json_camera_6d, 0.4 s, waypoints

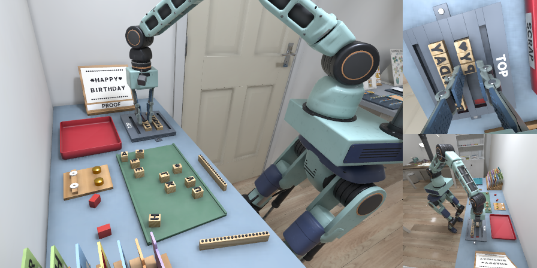R -212 -61 856, -7 87 49, -88 18 -44, 23. Base. Camera 427, 9 -87 -48
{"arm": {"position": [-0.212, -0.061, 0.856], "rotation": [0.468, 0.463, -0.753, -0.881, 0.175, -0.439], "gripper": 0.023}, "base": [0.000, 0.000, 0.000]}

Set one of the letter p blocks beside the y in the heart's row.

{"arm": {"position": [-0.211, -0.057, 0.857], "rotation": [0.467, 0.464, -0.753, -0.879, 0.156, -0.450], "gripper": 0.013}, "base": [0.000, 0.000, 0.000]}
